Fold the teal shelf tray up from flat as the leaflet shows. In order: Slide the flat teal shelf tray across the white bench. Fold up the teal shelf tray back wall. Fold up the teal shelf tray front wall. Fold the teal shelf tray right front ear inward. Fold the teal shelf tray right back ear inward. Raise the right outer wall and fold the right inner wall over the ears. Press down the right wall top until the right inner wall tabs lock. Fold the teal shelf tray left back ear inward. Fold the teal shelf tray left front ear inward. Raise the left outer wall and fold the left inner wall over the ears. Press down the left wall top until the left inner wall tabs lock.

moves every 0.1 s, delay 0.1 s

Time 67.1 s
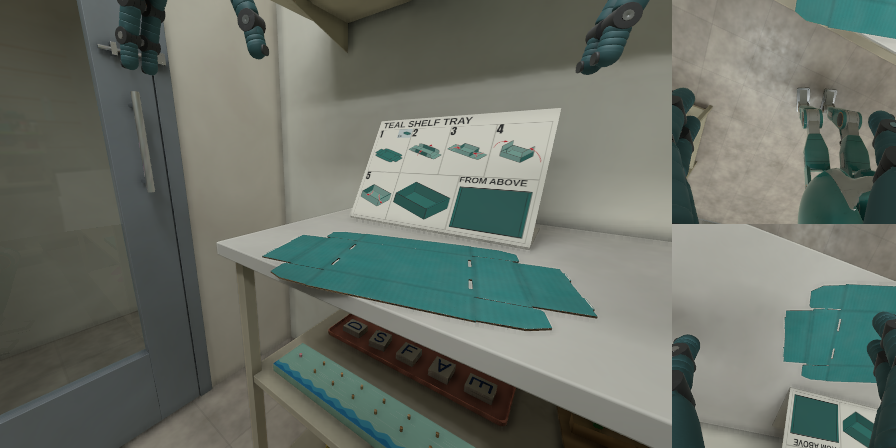C514 R567482309500600500405500532126t500425646i512574647m488574647e612435252 L462476334500600499595500468126t500575645i512426647m488426647e396431302 E518515

hold
R500496500e501504502 L500496500e500502502
R500486499501500500500e502507505 L500487499501500500500e499503505
R499476499502500500500e500503505 L500477498e500498505
R499471499e497498504 L499471498501500499500e502493504
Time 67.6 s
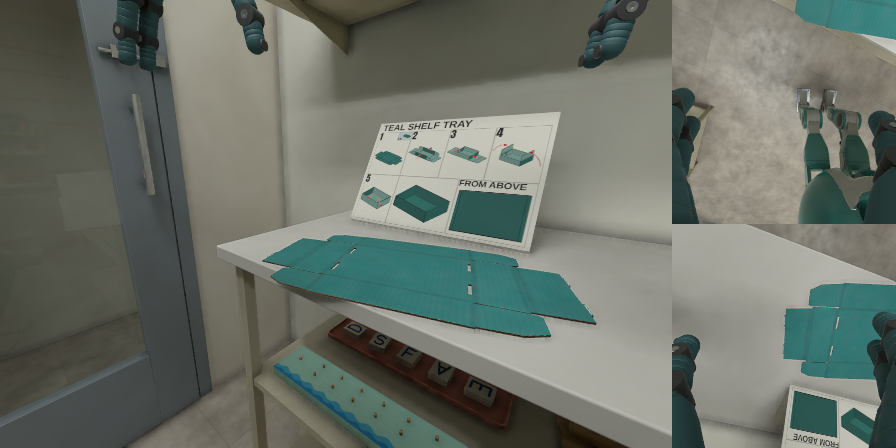C514 R567480309500600501405500532126t500425646i512574647m488574647e612440252 L461475333500600501595500468126t500575645i512426647m488426647e395436303 E518515

R500471498500500499500e494496504 L499471498501500500500e503492503
R500475499e492492501 L499475499e504489500
R500482500500500500500e491493499 L500481500e505489499
R500487502e490495498 L501487502499500500500e506491498
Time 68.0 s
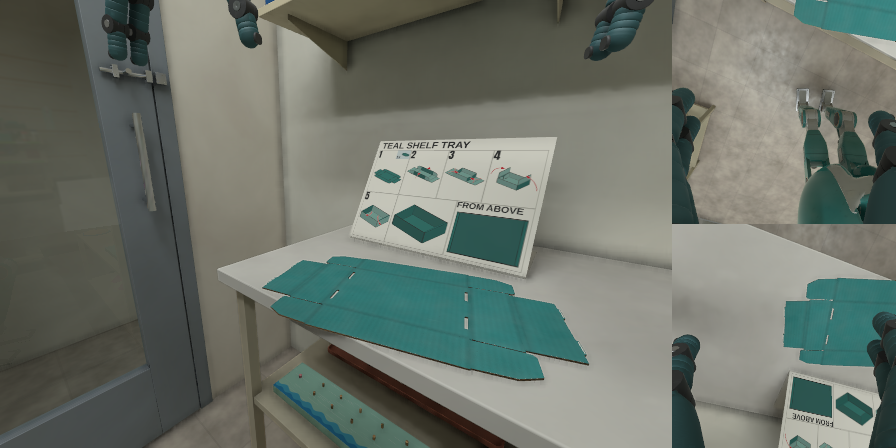C514 R566481307501600502405501532126t500425646i512574647m488574647e609450252 L461475331501600502595500468126t500575645i512426647m488426647e396444302 E518515

R501498503498500501500e489502499 L502498503498500501500e507498499
R501507503e493510503 L501506503498500501500e506507503
R501506502499500500500e498509503
R500504501 L500503501
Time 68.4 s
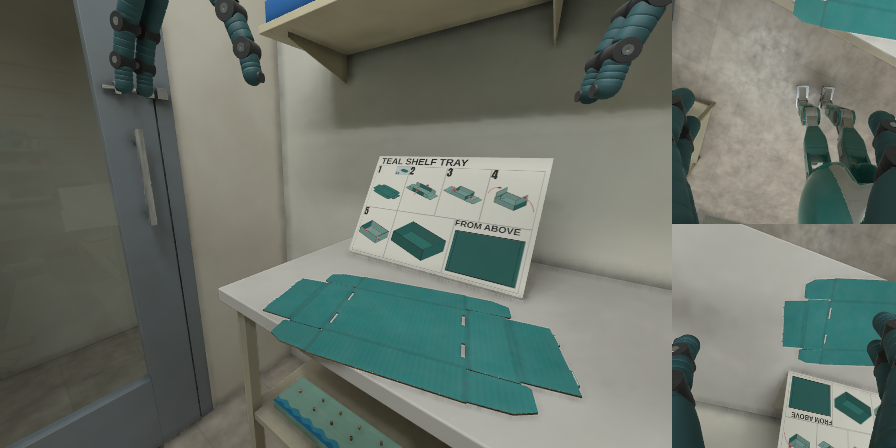C514 R566489307500600500405500532126t500425646i512574647m488574647e605459251 L461483332500600499595500468126t500575645i512426647m488426647e399451301 E518514

hold
hold
E495507
E479529
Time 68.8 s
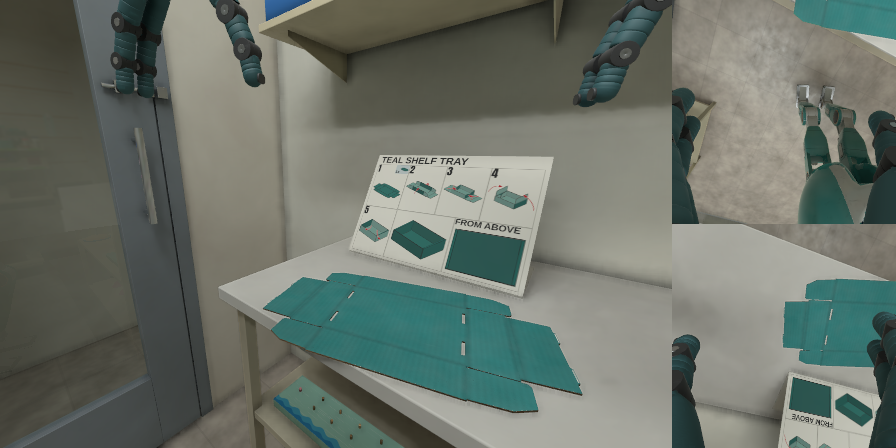C514 R566488307500600500405500532126t500425646i512574647m488574647e605460252 L461483332500600500595500468126t500575645i512426647m488426647e399452302 E518515

E457559
E440583
E436588
E449570
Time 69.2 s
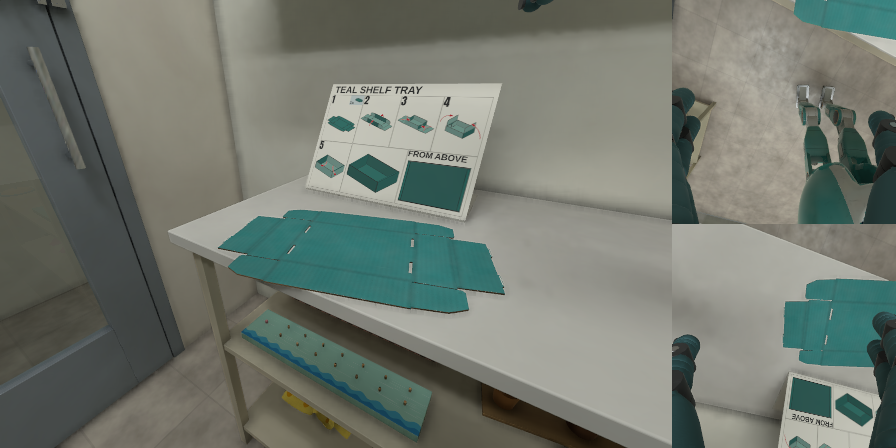C529 R551484319500600500401500514126t500425646i512574647m488574647e600455271 L443478324500600500599500485126t500575645i512426647m488426647e388447283 E508529

hold
hold
hold
hold
